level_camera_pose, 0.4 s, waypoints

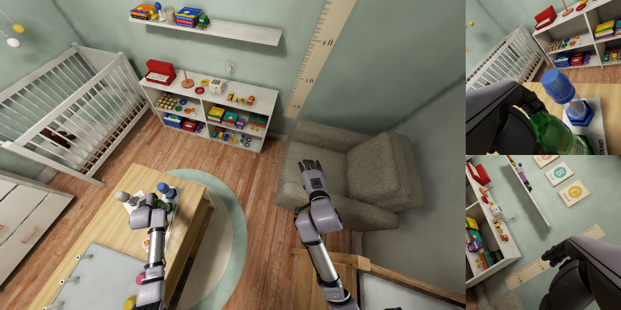R 315 637 249, 29 82 49, -19 -45 87, 96, tips 15 -12 123, 26 105 124, 5 106 125, -16 106 122, -40 102 103. L -409 857 176, 0 100 0, 52 0 -85, 50, tips 14 -14 124, 23 -79 125, 5 -77 125, -12 -43 55, -28 -40 51. Base. Camera 1799, 0 87 49, 100 0 0
R579659312529582549481455587096t500500500i500500500m500500500r500500500l500500500 L398714294500600500552500415050t500500500i500500500m500500500r500500500l500500500 B500500500

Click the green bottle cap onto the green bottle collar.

L397705289500600500557500418055t500505500i500496500m500496500
